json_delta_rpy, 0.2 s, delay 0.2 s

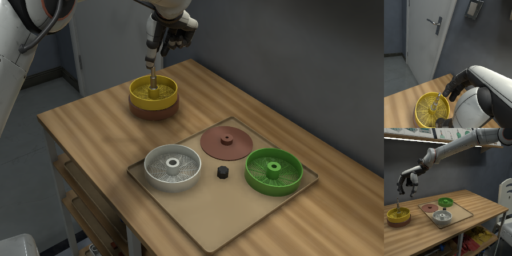R 579 610 956, -17 21 -96, 67 74 4, 54, tips 21 29 177, 34 104 178, 9 104 178, -14 55 92, -30 56 84. Camera 225 -346 1499, 35 71 -61, 91 -42 3

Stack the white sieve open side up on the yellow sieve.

{"arm": {"position": {"x": -8.1, "y": -40.8, "z": -20.5}, "rotation": {"roll": 0.2, "pitch": 1.0, "yaw": 0.2}, "ring": {"ring_x": 0.1, "ring_y": 0.7, "ring_z": 1.5}, "little": {"little_x": -0.5, "little_y": 0.0, "little_z": 0.9}}}
